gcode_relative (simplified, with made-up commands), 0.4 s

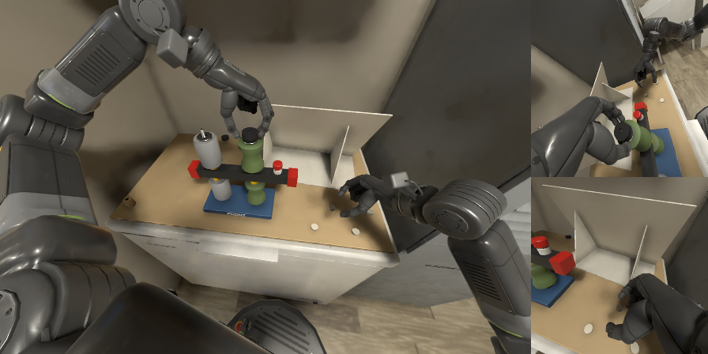R 420 -40 959, -13 49 -87, 97 26 0, 32, tips 16 15 124, 15 79 125, 6 43 74, -10 40 66, -22 39 59. L 388 206 1140, -1 1 -100, -62 79 1, 38, tips 15 -21 124, 24 -74 126, 7 -74 126, -10 -43 57, -22 -41 52. Base. Head 23 44. Camera 97 34 1355, 61 29 -74, 40 -92 -2

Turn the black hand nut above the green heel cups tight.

T1 G91 G1 X-0.4 Y0.0 Z0.2 A0.0 B0.0 C0.0 S31.7
T2 G91 G1 X-0.5 Y-1.8 Z-0.3 A0.2 B-0.5 C41.3 S38.4
T2 M100 (index) 0.0 1.2 0.1
T2 M100 (middle) -1.0 1.1 -1.0
T2 M100 (ring) 0.1 0.3 4.5
T2 M100 (little) 0.0 1.2 3.6
